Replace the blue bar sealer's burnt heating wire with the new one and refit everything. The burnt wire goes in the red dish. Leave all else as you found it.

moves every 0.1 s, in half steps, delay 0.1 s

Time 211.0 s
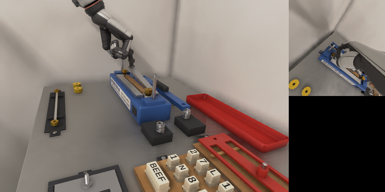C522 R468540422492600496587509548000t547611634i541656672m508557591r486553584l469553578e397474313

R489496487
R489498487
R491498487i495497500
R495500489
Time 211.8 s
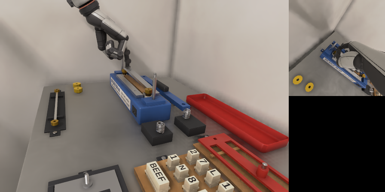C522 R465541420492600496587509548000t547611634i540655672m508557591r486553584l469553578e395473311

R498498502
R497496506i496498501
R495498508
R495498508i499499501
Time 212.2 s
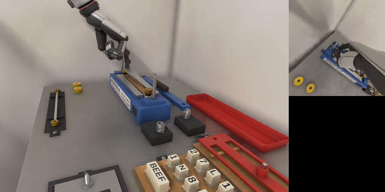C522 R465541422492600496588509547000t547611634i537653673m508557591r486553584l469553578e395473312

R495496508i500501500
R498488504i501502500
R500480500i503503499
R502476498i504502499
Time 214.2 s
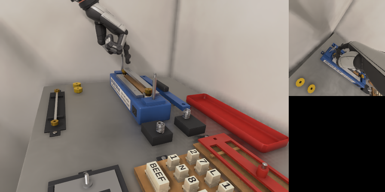C522 R464536423492600496588509546000t547609636i540656673m508557591r486553584l469553578e396474313

Rt485404539i485493503m501502510r500501504l501500502
Rt480401518i489494502m501501508r500503509l501502505
Rt482431500i493497501m500502507l501501505
Rt489466494m500503505
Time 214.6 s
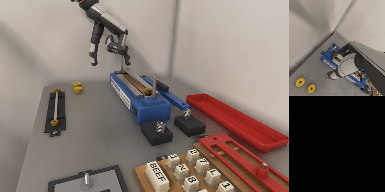C522 R464536423492600496588509546078t529505680i524649676m509559601r486555590l470554581e396474313

Rr500501502
Rl501501501
Rt500499500
hold
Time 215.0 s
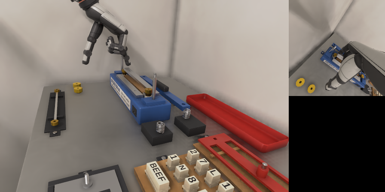C522 R464536423492600496588509546100t521484675i521649676m509562605r486557593l470555584e396474313

R502500496t500512502i500495502
R509500493t500518502i500490502
R513500491502500500500i500489502
R513500489t500510500i500490500
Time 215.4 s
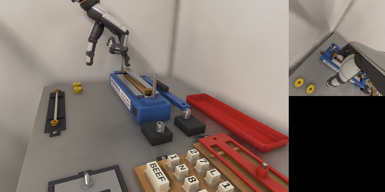C522 R465537423492600496588509546082t521498677i521641678m509562605r486557593l470555584e396474313

R513500489502500498500t500510500i500489500
R513500491502500498500t500511500i500489500
R513500491t500511500i500488500
R513500489502500500500t500510500i500489500
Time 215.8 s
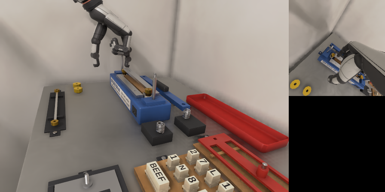C522 R468537421493600498588508546062t521511677i522627678m509562605r486557593l470555584e396474312

R513500489t500508498i500489500
R513500491504500500500t500508494i500489493
R513500491t500508488i500488487
R513500489502500498500t501509484i502488480
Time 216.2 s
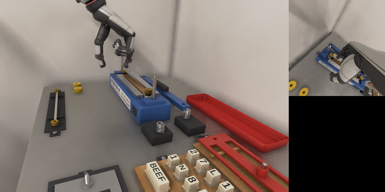C522 R471538420492600499588507547042t522523673i522610674m509562605r486557593l470555584e396473311

R513500489t500503491i502490485
R511500491t501505490i502490492
R513498491502502500500t501509493i500497498
R513498491t502510495i501496500
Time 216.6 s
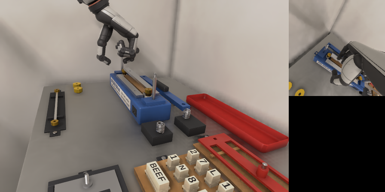C522 R474538418493600500588506547027t523531658i524596656m509562605r486557593l470555584e396473311

R513500489502500498500t500501500i500498499
R513500491t500495500i500498500
R513500489502500500500t500499499i500499500
R513500489504500500500t500503499i500499500
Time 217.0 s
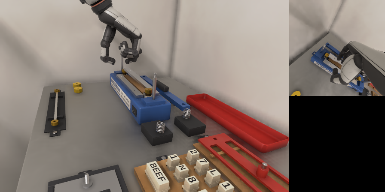C522 R477538417493600501588505547023t523534655i524594656m509562605r486557593l470555584e396473310

R513500489t501508498i501495498m500500497r500501498l500500498
R513500491t501504500i500499500m500500501r500500501l500500501
R513502491502500498500t500503499i500497499m500500499r500500499l500500499
R513500491t500499501i500502501m500500502r500500501l500500501
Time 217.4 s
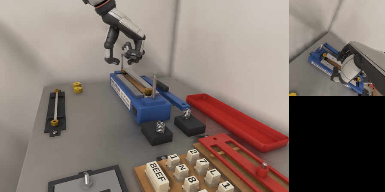C522 R480539415493600503588505547016t524540654i525592656m509561604r486557593l470555584e397473309

R513500491t500500499i500498500
R513500491502500500500t500500501i500501501
R513500491
R513500489t500500501
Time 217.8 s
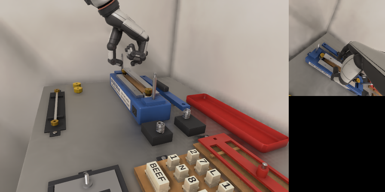C522 R483539414493600504588504547015t524540654i525592656m509561605r486557593l469555584e397473309

R513500491502502498500
R511500491
R511500491502500500500
R513502491502500500500
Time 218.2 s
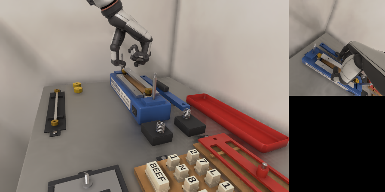C522 R486540412494600506589503546016t524540655i525593657m509561605r486557593l469555584e397473308

R513500489502500500500
R513500489502500498500
R513500491502500498500
R513500491502500500500
